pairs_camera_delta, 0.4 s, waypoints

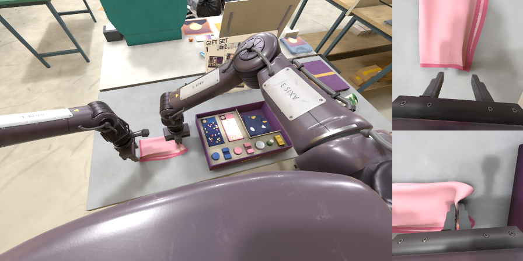R -86 56 742, 0 50 87, 97 -21 12, 4. L -278 105 681, 0 50 87, 24 84 -48, 55. Base. Head -14 60. Camera 691, 0 -50 -87

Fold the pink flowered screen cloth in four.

R: position x=-2 y=-3 z=-7 rotation rx=+0.0 ry=-0.1 rz=+0.0 grip=-4 | L: position x=+0 y=+0 z=+0 | base forward=+0 left=+0 turn_left=+0.0
